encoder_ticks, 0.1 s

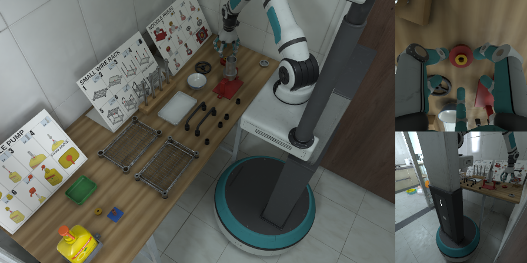R joints 36 55 89 0 36 -163, 535 -340 845, 0 0 -100, -59 80 0, 76, tips 0 -46 147, 43 -14 146, 27 37 146, -27 37 146, -44 -14 147. Torso joints 761. Base. Camera -117 936 2093, 32 -48 -82, -83 -56 1
2455,2673,3057,2051,2461,199,76,0,-46,147,43,-14,146,27,37,146,-27,37,146,-44,-14,147,761,0,0,2048

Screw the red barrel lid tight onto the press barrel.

2455,2690,3049,2051,2452,200,76,0,-46,147,43,-14,146,27,38,146,-27,37,146,-44,-14,147,761,0,0,2048
